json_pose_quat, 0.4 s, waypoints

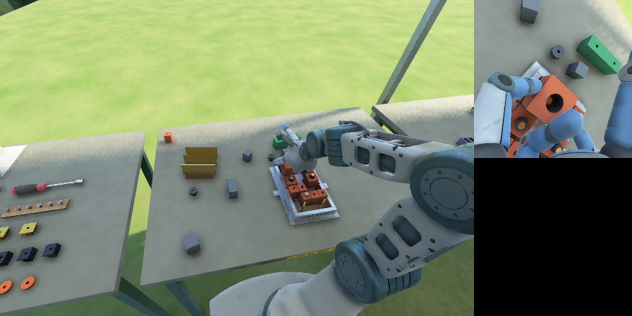R 502 -148 88, 54 -3 -84, -2 -100 2, 54, tips 0 -35 157, 129 0 134, 0 38 159, 24 0 99. Base. Camera 19 147 652, 69 -14 -71, -20 -98 0
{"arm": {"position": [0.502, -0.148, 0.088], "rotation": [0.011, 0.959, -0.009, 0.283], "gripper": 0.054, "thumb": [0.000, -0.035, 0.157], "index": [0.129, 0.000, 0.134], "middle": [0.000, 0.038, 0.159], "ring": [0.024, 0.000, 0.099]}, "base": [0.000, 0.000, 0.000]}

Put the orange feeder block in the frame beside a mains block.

{"arm": {"position": [0.502, -0.148, 0.077], "gripper": 0.039, "thumb": [0.000, -0.026, 0.154], "index": [0.128, 0.000, 0.133], "middle": [0.000, 0.023, 0.155], "ring": [0.023, 0.000, 0.099]}}
